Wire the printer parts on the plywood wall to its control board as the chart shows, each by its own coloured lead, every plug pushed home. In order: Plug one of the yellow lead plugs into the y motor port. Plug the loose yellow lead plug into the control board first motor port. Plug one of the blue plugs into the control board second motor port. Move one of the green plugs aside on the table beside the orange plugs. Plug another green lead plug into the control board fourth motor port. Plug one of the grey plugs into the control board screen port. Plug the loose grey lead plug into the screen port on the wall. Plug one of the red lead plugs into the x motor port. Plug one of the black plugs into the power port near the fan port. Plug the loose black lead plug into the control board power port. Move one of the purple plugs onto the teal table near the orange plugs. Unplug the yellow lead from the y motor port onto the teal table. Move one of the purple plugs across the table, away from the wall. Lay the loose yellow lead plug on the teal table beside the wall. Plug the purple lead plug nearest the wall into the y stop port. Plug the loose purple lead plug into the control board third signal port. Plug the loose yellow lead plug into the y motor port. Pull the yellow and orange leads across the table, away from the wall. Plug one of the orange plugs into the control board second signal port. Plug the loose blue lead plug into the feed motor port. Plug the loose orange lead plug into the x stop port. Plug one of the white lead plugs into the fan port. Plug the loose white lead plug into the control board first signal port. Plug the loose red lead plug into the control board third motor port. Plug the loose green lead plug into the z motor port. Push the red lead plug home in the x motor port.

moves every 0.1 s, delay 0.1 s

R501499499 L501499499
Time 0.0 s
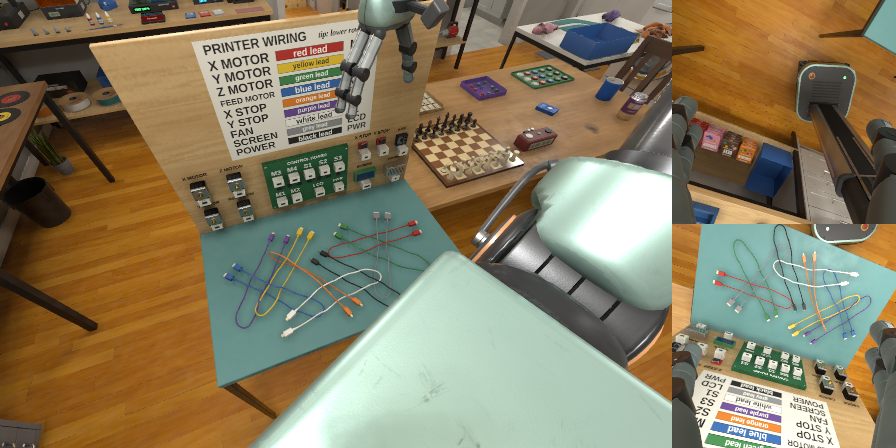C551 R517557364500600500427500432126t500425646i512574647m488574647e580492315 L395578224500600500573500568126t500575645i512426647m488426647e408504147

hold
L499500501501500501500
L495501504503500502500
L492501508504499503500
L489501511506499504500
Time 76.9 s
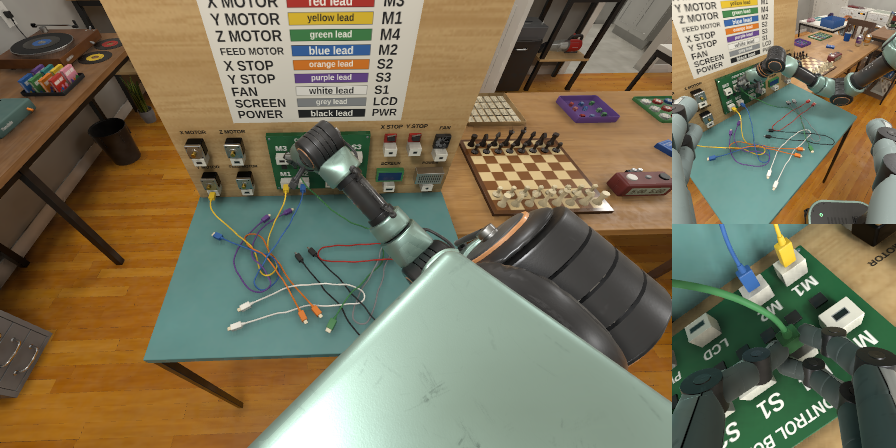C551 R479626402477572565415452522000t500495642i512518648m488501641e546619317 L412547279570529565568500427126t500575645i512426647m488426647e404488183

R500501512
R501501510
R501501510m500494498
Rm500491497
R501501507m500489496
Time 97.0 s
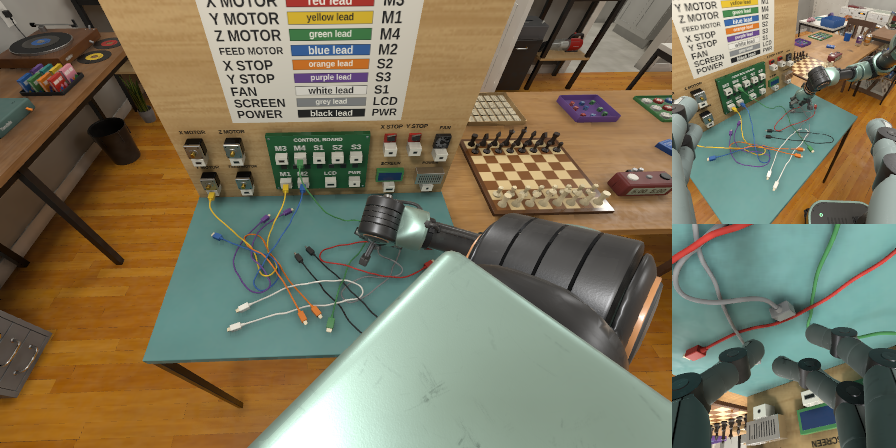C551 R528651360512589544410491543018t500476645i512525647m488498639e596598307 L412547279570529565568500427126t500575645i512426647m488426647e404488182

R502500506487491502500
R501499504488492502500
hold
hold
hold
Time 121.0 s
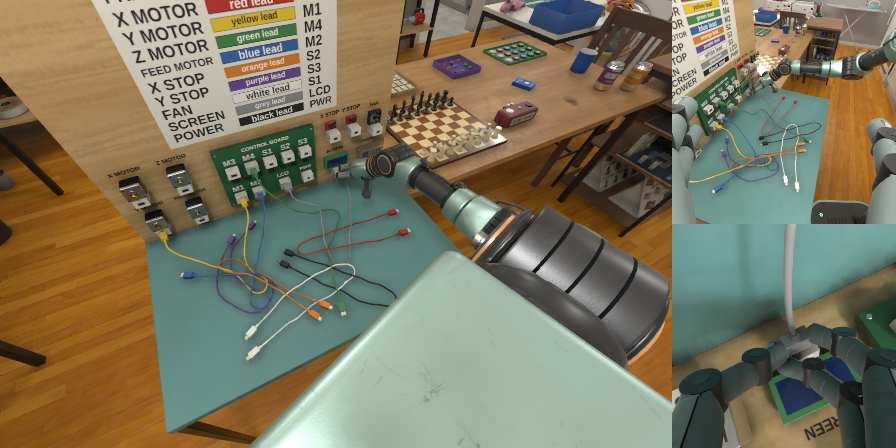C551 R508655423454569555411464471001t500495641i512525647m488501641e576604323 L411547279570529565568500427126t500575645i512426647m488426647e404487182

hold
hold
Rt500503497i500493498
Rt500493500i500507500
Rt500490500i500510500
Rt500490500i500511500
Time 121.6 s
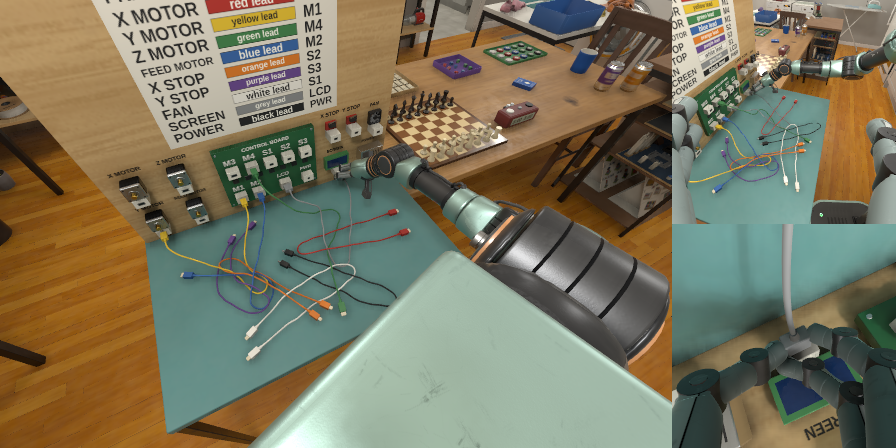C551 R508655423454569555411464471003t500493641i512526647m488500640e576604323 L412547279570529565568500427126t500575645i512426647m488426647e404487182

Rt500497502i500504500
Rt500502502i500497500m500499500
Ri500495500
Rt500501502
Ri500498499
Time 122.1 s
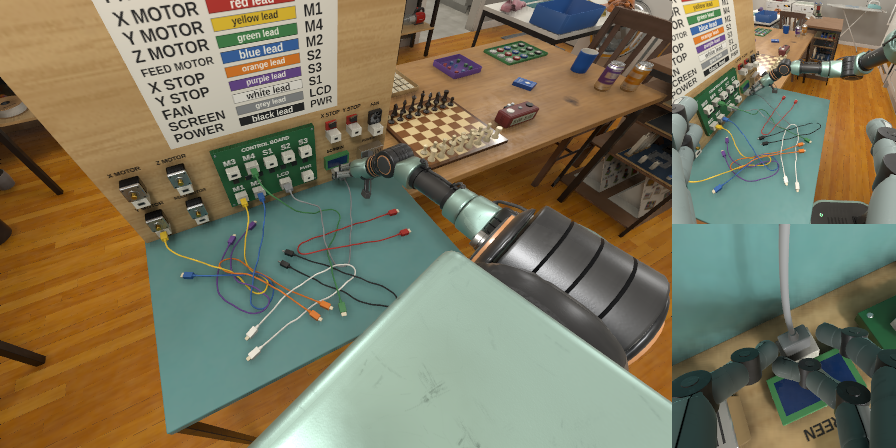C551 R508655423454569556411464471010t500487643i512532647m488498639e576604323 L412547279570529565568500427126t500575645i512426647m488426647e404487181

Rt500499502
hold
hold
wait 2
R506492489
R511485480500501500500
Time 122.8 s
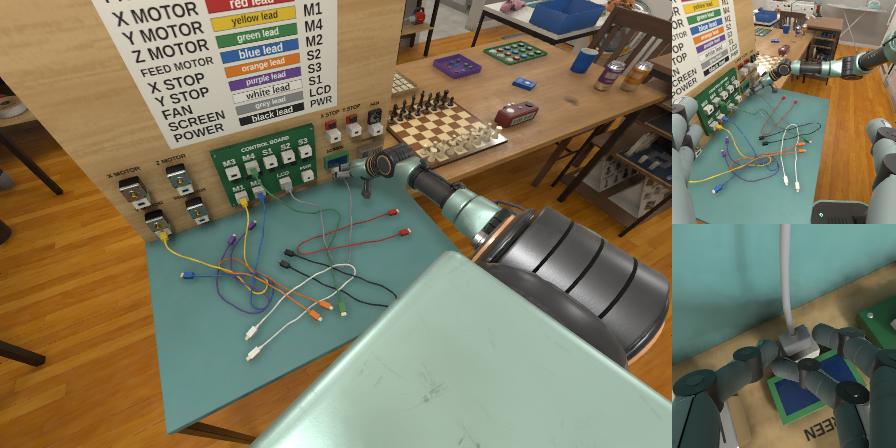C551 R508655423454569556411464471010t500486645i512530646m488497639e576604323 L412547279570529565568500427126t500575645i512426647m488426647e404487181

R513484478500507499500
R513488480500514498500
R514492480500520498500
R516496480500524498500
R520499475500529497500
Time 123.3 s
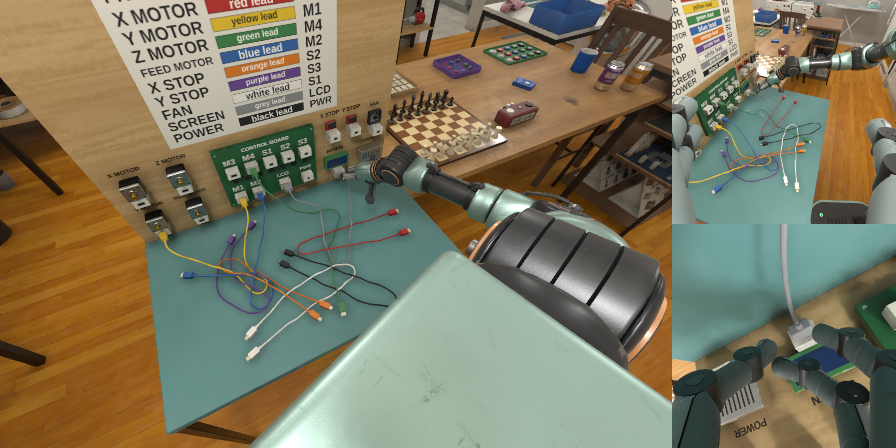C551 R515649413466570563407466487010t500486645i512530646m488497639e589595320 L412546279570529565568500427126t500575645i512426647m488426647e404488182

R526500468500534496500
R529500460499538496500
R531500454499539496500
R529500451498539496500
R526501450497539496500
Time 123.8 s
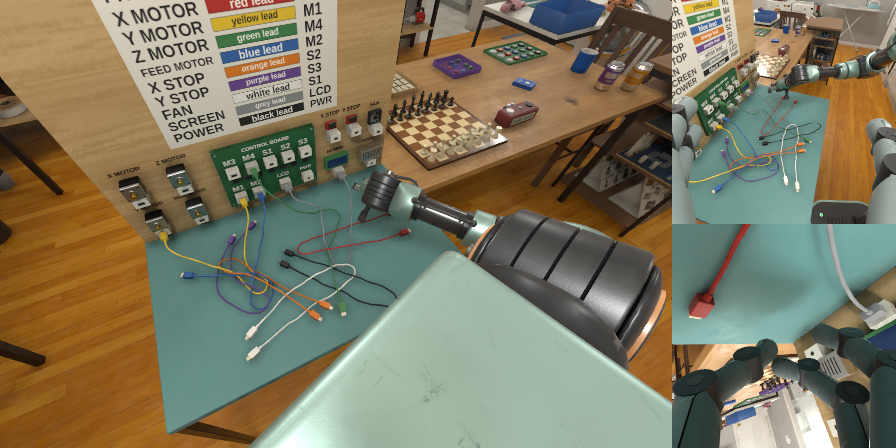C551 R529649396512571569414472543010t500486645i512530646m488497639e588604311 L412547279570529565568500427126t500575645i512426647m488426647e404487182

R521503451496539497500
R515506457496536497500
R511510468496530498500
R508515481497522499500
R505513492498513499500
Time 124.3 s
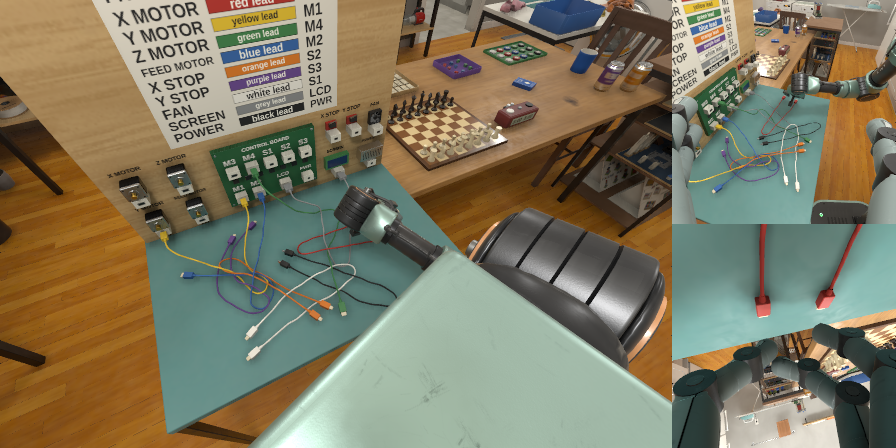C551 R541651373553573544456479587010t500486645i512530646m488497639e572620300 L412547279570529565568500427126t500575645i512426647m488426647e404487182

hold
hold
hold
R505506504499503500500t500492500i500491500m500523507
R509511509499506500500
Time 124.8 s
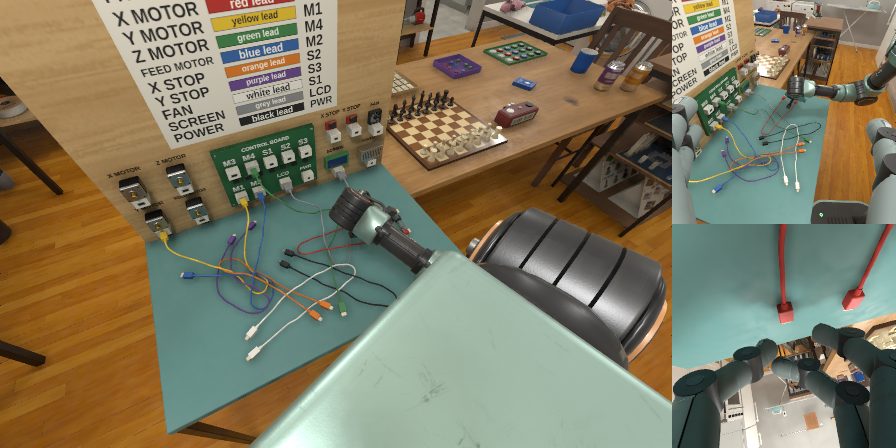C551 R542655371558573536466481592010t500486645i512530646m488497639e568622299 L412547279570529565568500427126t500575645i512426647m488426647e404487182

R510513511500511500500m500520506
R509513510500514501500
R509514507500511501500
R509513505500506500500
R506511502
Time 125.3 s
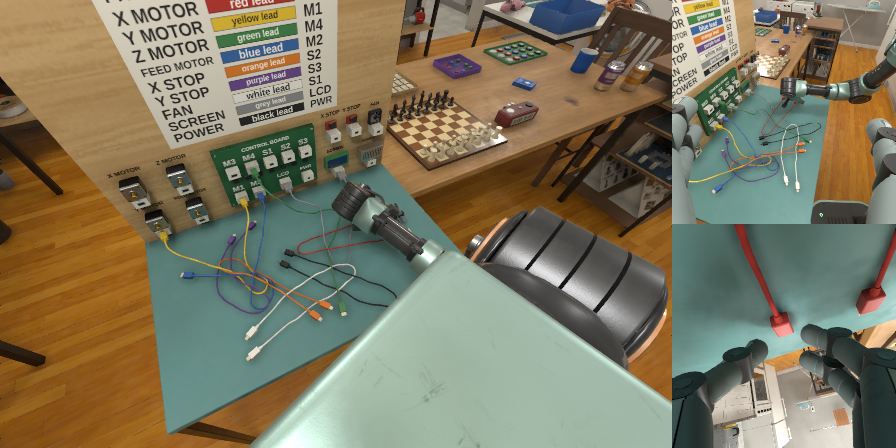C551 R547663376564573524485482597025t500479645i512521646m488520646e565620305 L412547279570529565568500427126t500575645i512426647m488426647e404487181

R503508501
hold
R501501499
hold
hold
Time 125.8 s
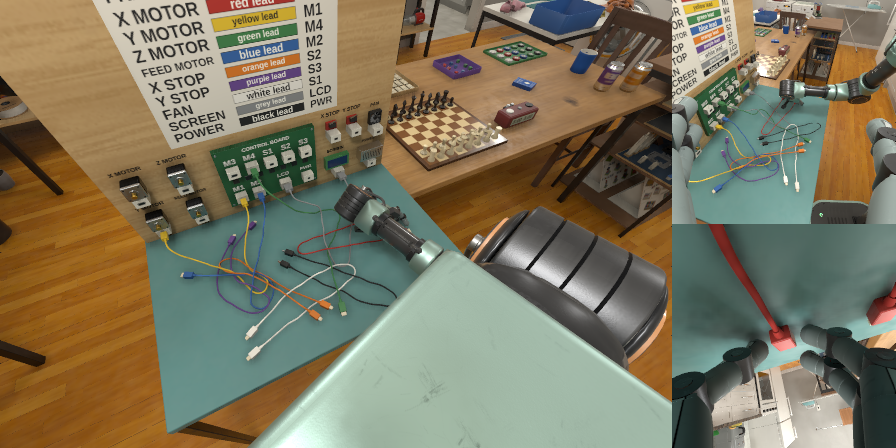C551 R548665377564573523486482597024t500479645i512521646m488520646e565621305 L412547279570529565568500427126t500575645i512426647m488426647e404488182

Rt500503500i500496500m500496500
Rt500504500m500495500
R500501500i500495500
Rt500504500i500495500m500495500
Rt500504500i500495500m500495500
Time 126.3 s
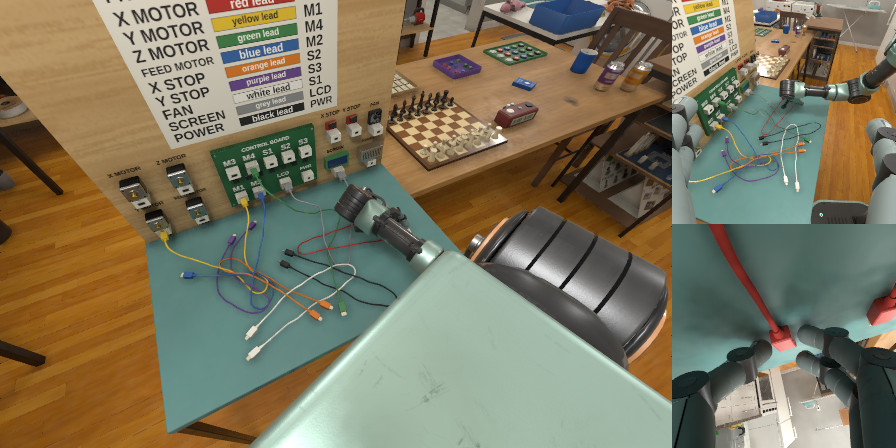C551 R548665377564573523486481597017t500483645i512518646m488516646e565621305 L412547279570529565568500427126t500575645i512426647m488426647e404488182

Rt500504500i500495500m500495500
Rt500504501i500494500m500495500
Rt500504500m500495500
Rt500499500i500493499m500495500
Rt500499500i500498499m500495500
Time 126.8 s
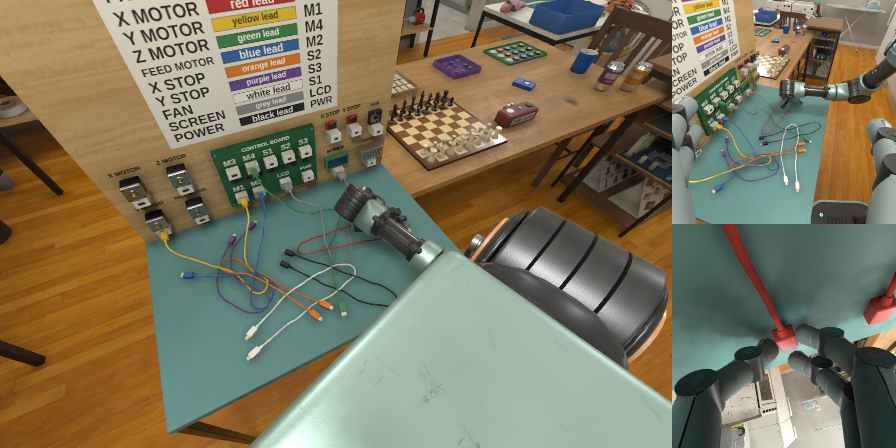C551 R548665377564573524486481597008t500487646i512516648m488510647e565621305 L412547279570529565568500427126t500575645i512426647m488426647e404488182

Rt500507497i500493497m500497498
Rt500519491i500484493m500489494
Rt500528484i500475488m500482489
Rt500527484i500471487m500482490
Rt500524486i500470486m500486492
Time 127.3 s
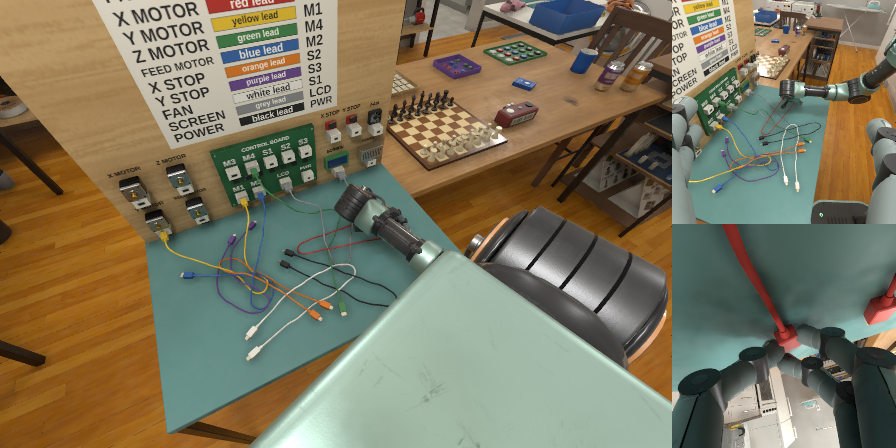C551 R548665377564573524486481597000t500492643i512517647m488500643e565621305 L412547279570529565568500427126t500575645i512426647m488426647e404487182

Rm500488493
Ri500469485
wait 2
Rm500515504
hold
Rt500522487m500521508
Rm500522507
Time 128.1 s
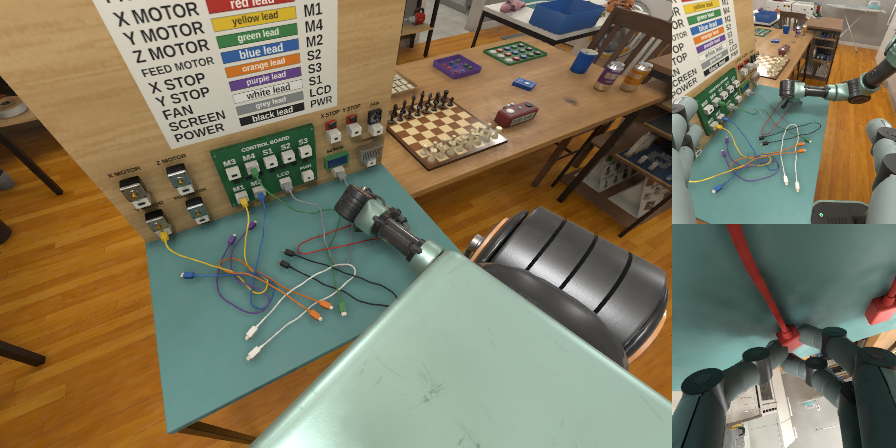C551 R548665377564573524486481597000t500495643i512518647m488505643e565621305 L412547279570529565568500427126t500575645i512426647m488426647e404488182

hold
Rm500523504
Rm500519501
Rt500520488m500517500
Rm500514498
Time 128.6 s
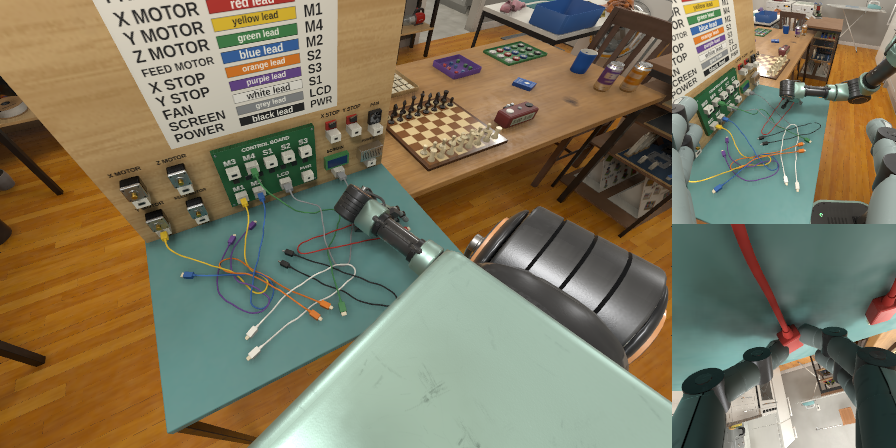C551 R548665377564573524486481597015t500495643i512518648m488536651e565621305 L412547279570529565568500427126t500575645i512426647m488426647e404488182

hold
hold
R501500499 L501497500
R501495499e500493500 L501492500e500493501
R501487500e500485500 L501485500e499485501
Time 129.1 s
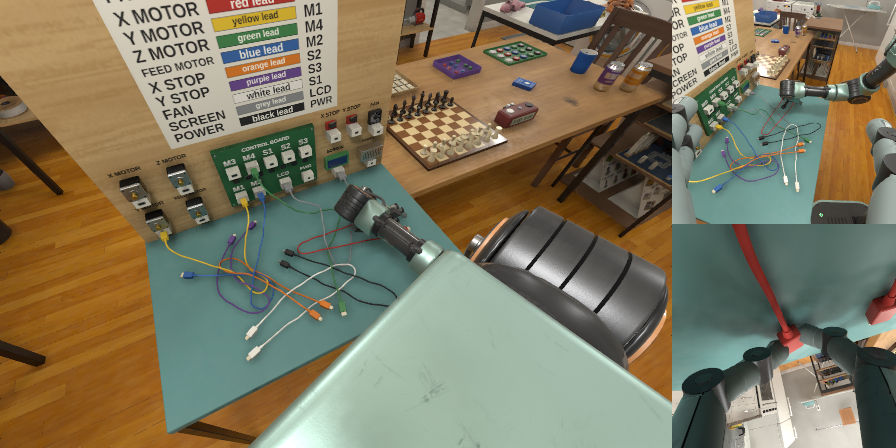C551 R548665377564573524486481597020t500495643i512518648m488547650e565621305 L412546279570529565568500427126t500575645i512426647m488426647e404488182

R501478500e500479500 L501478499e500479501
R501473499e501478502 L501474498e502478500
R500472498e501478502 L501473498e502478500
R500476499e500479501 L501477498e501478501
R501479500e499479500 L501479499e499479502
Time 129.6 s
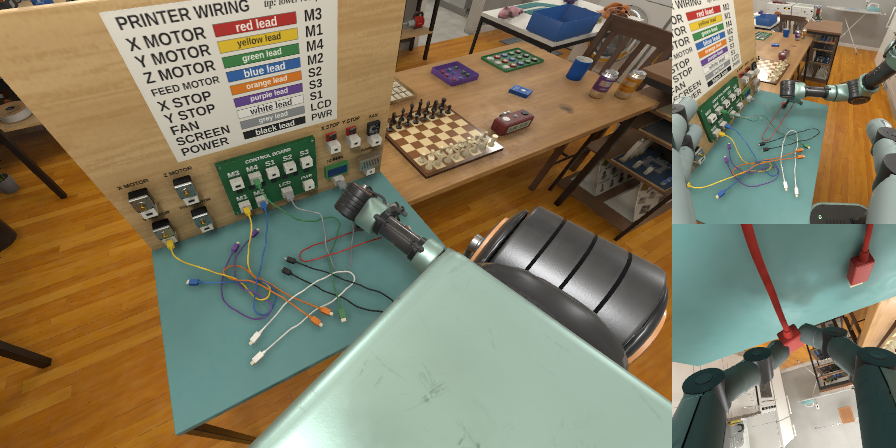C551 R548664376564573523485482597020t500495643i512519648m488547649e566621305 L412544279570529565568500427126t500575645i512426647m488426647e405488181

R501479500e499479500 L501480499e499479502
R500480499e499480500 L501480499e499480502
R500478499e499479500 L501479498e500479501
R501478499e500479500 L501477498e500479501
R501478499e500479500 L501478499e500479502
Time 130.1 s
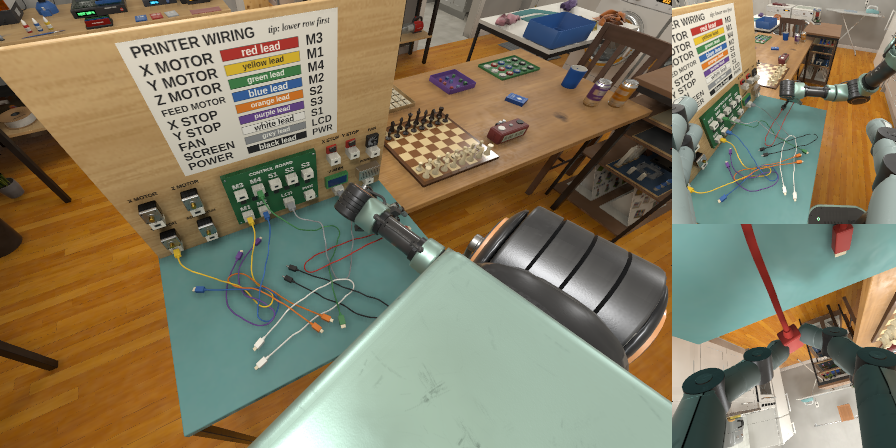C551 R548664376564573523485482597020t500495643i512519648m488547649e566621305 L412545279570529565568500427126t500575645i512426647m488426647e405488181

R501481499e499480500 L501481499e499480503
R500484499e497481498 L501485499e496481503
R500491500e497487498 L500491499e496487502
R500497499
hold
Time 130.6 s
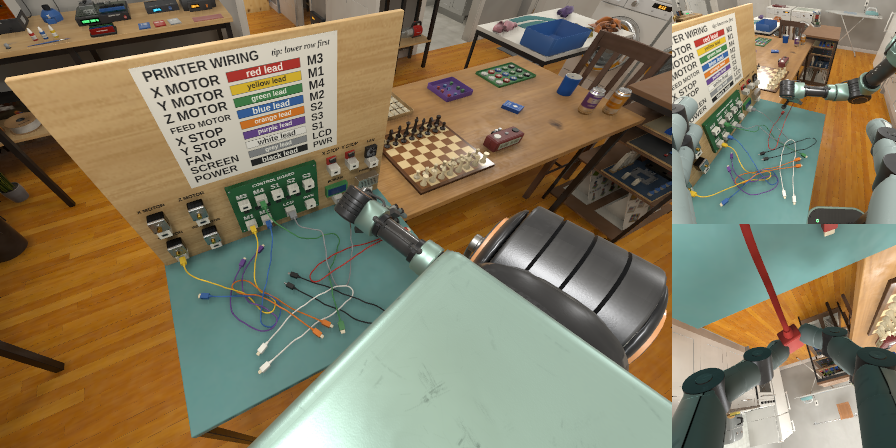C551 R548666377564573523485482597020t500495643i512519648m488547649e565621305 L412547279570529565568500427126t500575645i512426647m488426647e404488182

hold
hold
hold
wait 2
B499505507
B497515520
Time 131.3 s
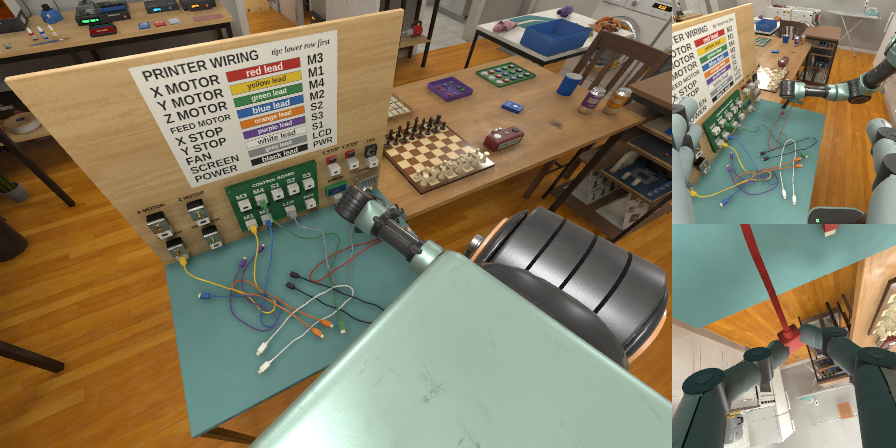C551 R548666376564573523485482597020t500495643i512519648m488547649e565621304 L412547279570529565568500427126t500575645i512426647m488426647e404488182

B494528536
L496499491 B491539550
B488548562
B486553569
B486555571
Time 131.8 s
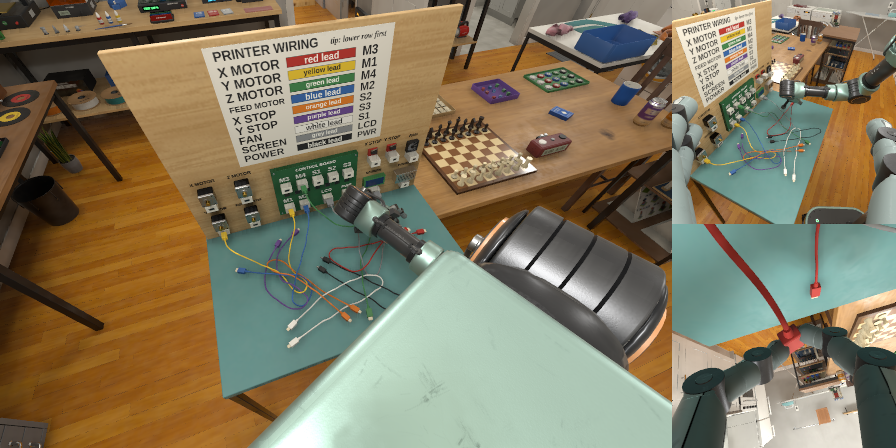C552 R547666375564573523486482597020t500495643i512519648m488547649e564621303 L411547278570529565568500427126t500575645i512426647m488426647e403488179

B486553570
B487548564
B489539553
B493529539
B497517523
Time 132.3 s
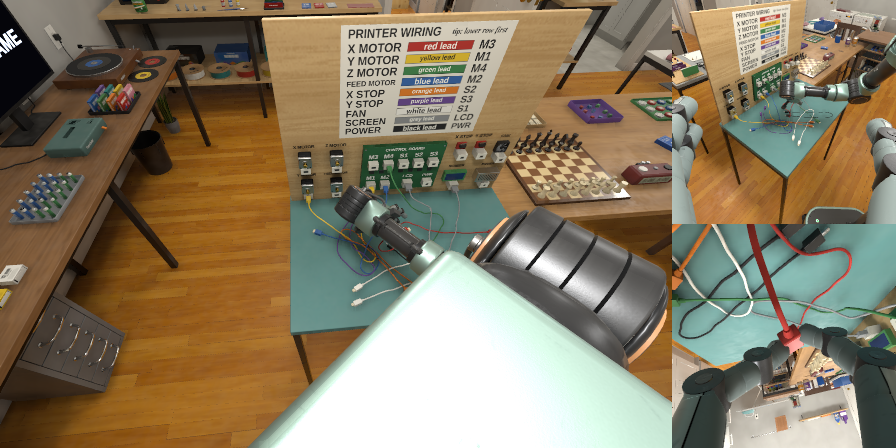C551 R549665377564573524485481597020t500495643i512519648m488547649e566621306 L412547279570529565568500427126t500575645i512426647m488426647e405488182

hold
hold
hold
hold
hold
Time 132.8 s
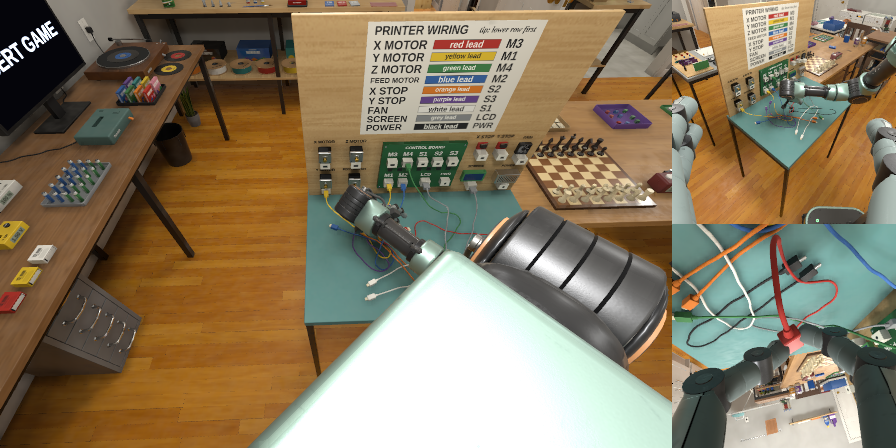C551 R548666376564573523486482597020t500495643i512519648m488547649e564621304 L412547279570529565568500427126t500575645i512426647m488426647e404487181

hold
hold
hold
hold
hold
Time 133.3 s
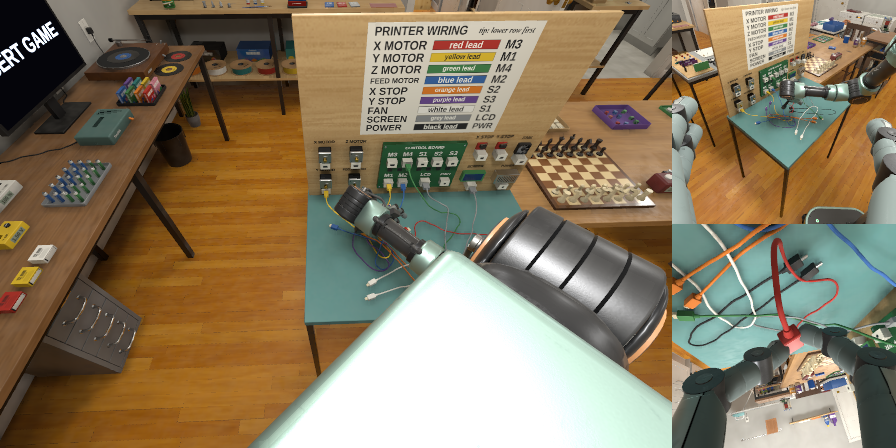C551 R548666377564573523485482597020t500495643i512519648m488547649e565621305 L412547279570529565568500427126t500575645i512426647m488426647e404488182

hold
hold
hold
hold
hold
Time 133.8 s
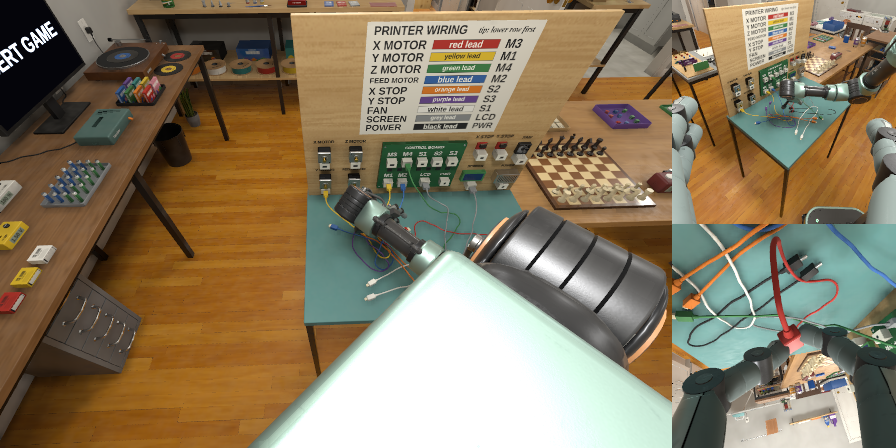C551 R548666376564573523486482597020t500495643i512519648m488547649e565621305 L412547279570529565568500427126t500575645i512426647m488426647e404487182

hold
hold
hold
hold
hold
R486500496502490501500
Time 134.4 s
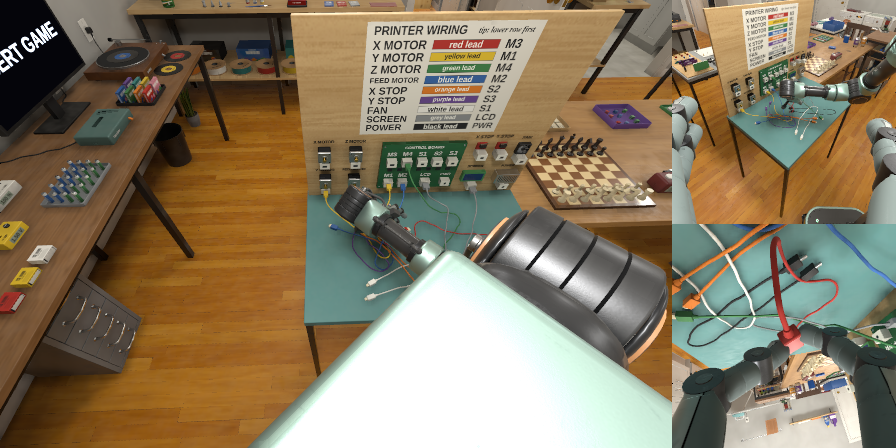C551 R548666376564573523486482597020t500496643i512519648m488547649e565621305 L412547279570529565568500427126t500575645i512426647m488426647e404488182

R470501493505480503500
R459501490510472508500
R454501490514468512500
R452501490513466514500
R450501491510464513500
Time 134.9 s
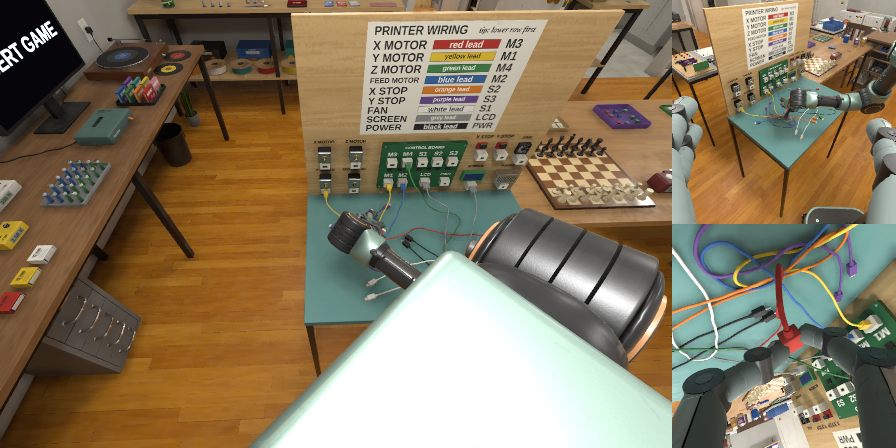C551 R529667374537573557451464579020t500496643i512519648m488547649e566625289 L412547279570529565568500427126t500575645i512426647m488426647e404487182

R449501494505464508500
R449501496502465504500
R447500497500465502500
R448500497500465501500
R449499498500467500500
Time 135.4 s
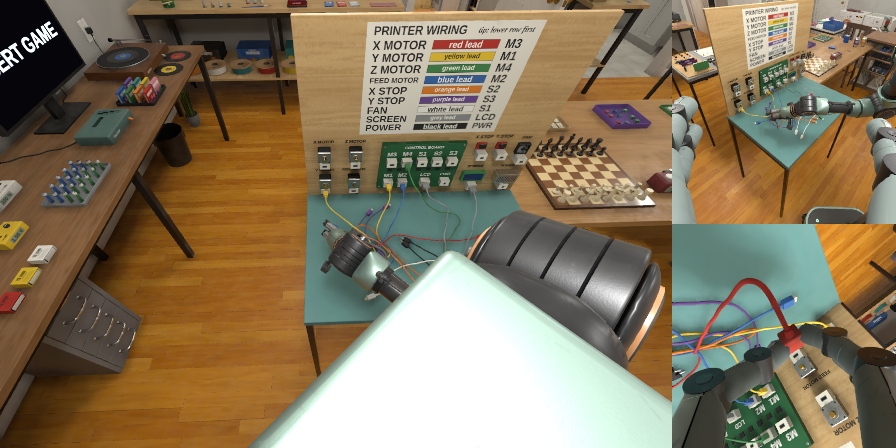C551 R500667372488571569418454534020t500496642i512519648m488547649e566626277 L412547279570529565568500427126t500575645i512426647m488426647e404487182

R447499498500469500500
R447499497499474501500
R447499498499477501500
R447499498500476501500
R446498499500474501500
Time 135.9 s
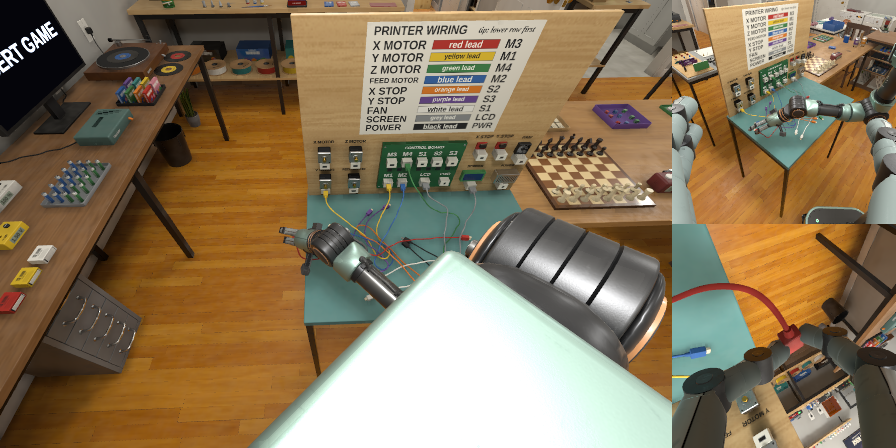C551 R472667370457571555412454491020t500496642i512519648m488547649e555629281 L412547279570529565568500427126t500575645i512426647m488426647e404487182

R448498499500473500500
R448498499500474500500
R448498498500480500500
R448497497499487500500
R456497497499493500500
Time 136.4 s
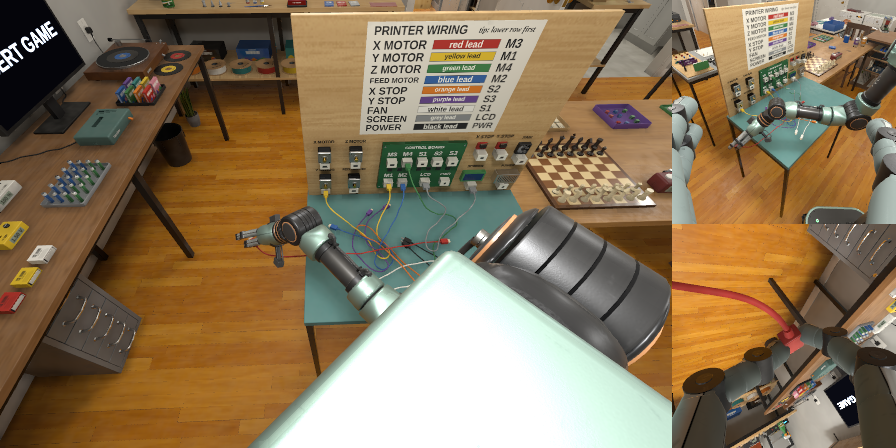C551 R443667369438571533423454456020t500496642i512519648m488547649e535629291 L412547279570529565568500427126t500575645i512426647m488426647e404487181

R467497497
R482498497
R495498499
hold
hold
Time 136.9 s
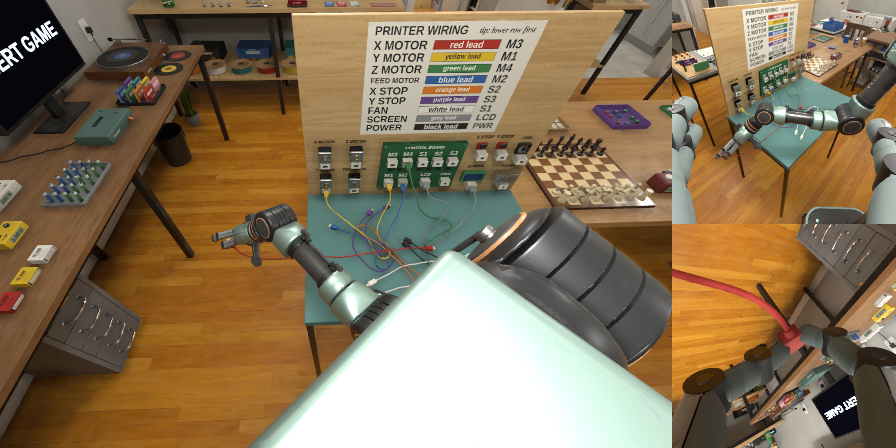C551 R431666369437572530425454453020t500496642i512519648m488547649e522626293 L412547279570529565568500427126t500575645i512426647m488426647e405488181

hold
hold
hold
hold
hold
